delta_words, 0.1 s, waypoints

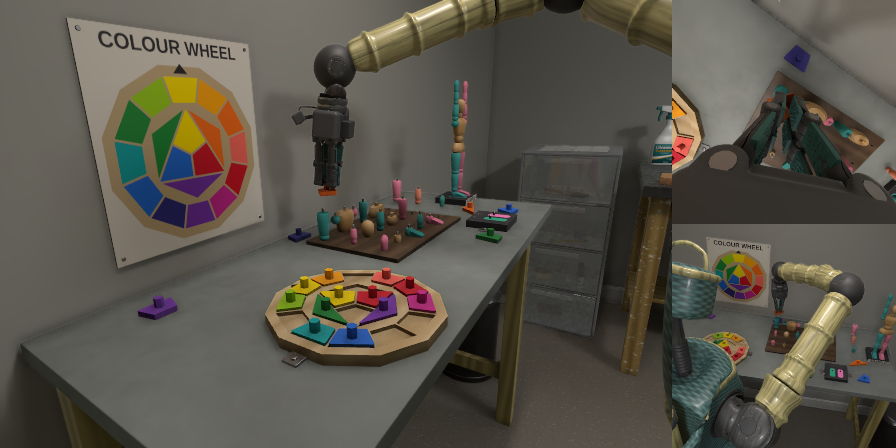R -25 141 877, -11 99 8, 36 -3 93, 8. Base. Camera 297, -1 27 96, 100 4 0

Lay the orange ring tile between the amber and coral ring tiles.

R right 16 down 8 near 67 tipnear 2 ccw 22 tipright 1 close 8 B500500500
